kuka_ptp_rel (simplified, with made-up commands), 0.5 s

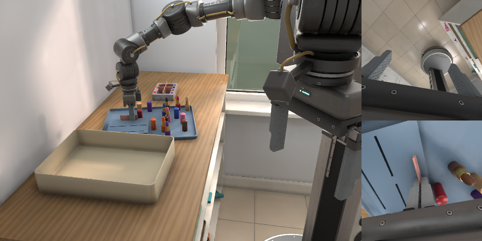R joints 76 52 -106 56 -63 7 -60, 527 -569 895, 0 0 -100, -39 -92 0, 2. L joints 132 35 -134 83 -78 35 129, 563 394 1259, 0 0 -100, 0 -100 0, 110. Torso joints 868. Base. Camera 868 658 1519, -37 -81 -46, -90 43 -3

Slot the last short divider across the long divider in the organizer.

R: PTP_REL {A1 5.76, A2 3.34, A3 1.28, A4 6.40, A5 -6.13, A6 -1.81, A7 1.71}
R: GRIP(0.0)
L: PTP_REL {A1 0.07, A2 0.11, A3 0.02, A4 0.15, A5 -0.01, A6 -0.05, A7 0.04}
